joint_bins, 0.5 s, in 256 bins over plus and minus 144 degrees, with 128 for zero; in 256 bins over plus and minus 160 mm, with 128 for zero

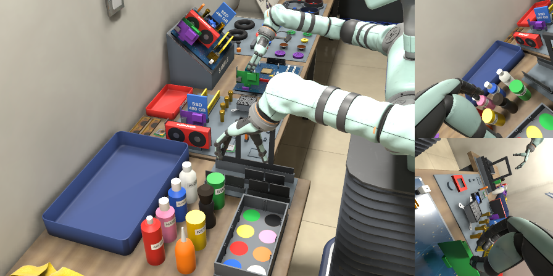R joints 51 67 -21 88 130 -82 -55, 588 -289 92, 40 10 -91, -2 99 11, 19, tips 13 24 104, 18 55 105, 5 57 105. L joints 70 128 -47 123 -90 66 -173, 425 407 234, -6 0 -100, -100 -1 6, 81, tips 13 10 103, 18 -89 104, 3 -90 105. Torso joints 159. Base. Camera 216 1151 841, 30 -76 -58, -94 -34 -4

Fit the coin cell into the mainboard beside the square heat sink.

129 128 128 128 129 127 129 59 128 128 128 128 127 128 128 127 128 128 128 128 128 128 128 128 255 128 128 128 128 128 128 128 128 128 128 128 128 128
